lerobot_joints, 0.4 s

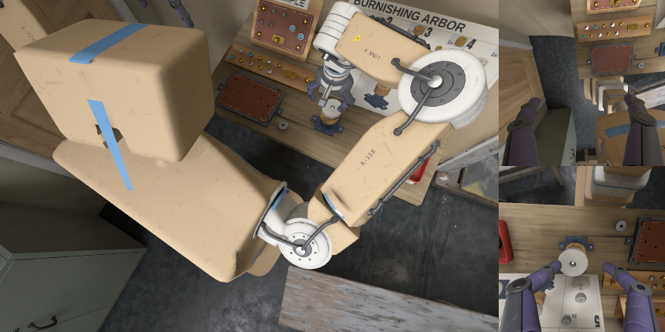R joints 127 16 -116 102 -67 29 82, 385 -159 150, 0 0 -100, -6 100 0, 64, tips 0 -40 146, 0 40 147. L joints 167 22 -132 100 -84 65 -126, 309 268 359, 0 0 -100, 0 -100 0, 126, tips 0 75 146, 0 -74 147. Torso joints 482. Base. Camera -3 -258 848, 16 26 -95, 53 -84 -14
{"right_j1.pos": 126.6, "right_j2.pos": 15.6, "right_j3.pos": -116.0, "right_j4.pos": 102.4, "right_j5.pos": -67.2, "right_j6.pos": 29.5, "right_j7.pos": 81.7, "right_grip.pos": 50, "right_thumb_x.pos": 0.0, "right_thumb_y.pos": -40.1, "right_thumb_z.pos": 145.9, "right_index_x.pos": 0.0, "right_index_y.pos": 40.1, "right_index_z.pos": 146.8, "left_j1.pos": 167.4, "left_j2.pos": 22.3, "left_j3.pos": -131.8, "left_j4.pos": 100.1, "left_j5.pos": -83.6, "left_j6.pos": 64.5, "left_j7.pos": -125.9, "left_grip.pos": 100, "left_thumb_x.pos": 0.0, "left_thumb_y.pos": 74.6, "left_thumb_z.pos": 146.0, "left_index_x.pos": 0.0, "left_index_y.pos": -74.1, "left_index_z.pos": 146.5, "t1.pos": 481.8, "forward.pos": 0.0, "left.pos": 0.0, "turn_left.pos": 0.0}

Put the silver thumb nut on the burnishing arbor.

{"right_j1.pos": 124.4, "right_j2.pos": 5.4, "right_j3.pos": -109.2, "right_j4.pos": 106.2, "right_j5.pos": -65.3, "right_j6.pos": 27.2, "right_j7.pos": 97.7, "right_grip.pos": 29, "right_thumb_x.pos": 0.0, "right_thumb_y.pos": -28.4, "right_thumb_z.pos": 145.4, "right_index_x.pos": 0.0, "right_index_y.pos": 25.7, "right_index_z.pos": 145.4, "left_j1.pos": 167.4, "left_j2.pos": 22.1, "left_j3.pos": -132.0, "left_j4.pos": 99.8, "left_j5.pos": -83.7, "left_j6.pos": 64.7, "left_j7.pos": -126.3, "left_grip.pos": 100, "left_thumb_x.pos": 0.0, "left_thumb_y.pos": 74.6, "left_thumb_z.pos": 146.0, "left_index_x.pos": 0.0, "left_index_y.pos": -74.1, "left_index_z.pos": 146.5, "t1.pos": 480.7, "forward.pos": 0.2, "left.pos": -0.2, "turn_left.pos": 0.0}
